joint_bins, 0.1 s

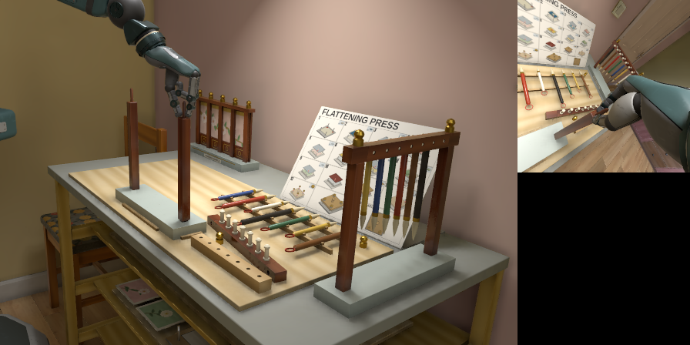R joints -10 39 68 32 0, 765 146 295, 6 1 -100, 98 18 7, 1, tips 15 33 125, 17 55 126, 7 44 63. Torso joints 623. Base. Camera 1394 -695 462, -45 85 -28, 88 48 5

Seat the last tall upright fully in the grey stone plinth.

127 131 122 135 127 0 128 128 128 128 128 128 128 128 128 128 128 128 128
